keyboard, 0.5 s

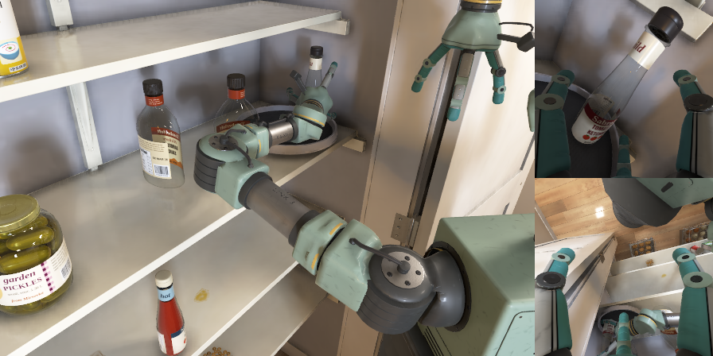R 345 247 708, 0 100 0, -99 0 -11, 142, tips 0 -82 147, 71 41 147, -71 41 147. L 152 377 1110, 22 1 97, 41 -91 -9, 142, tips 0 82 146, 71 -41 146, -71 -41 146. Camera 509, 1 51 86, 100 -2 0

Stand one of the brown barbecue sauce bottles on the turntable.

L> a14 s111 i3 e7 j4
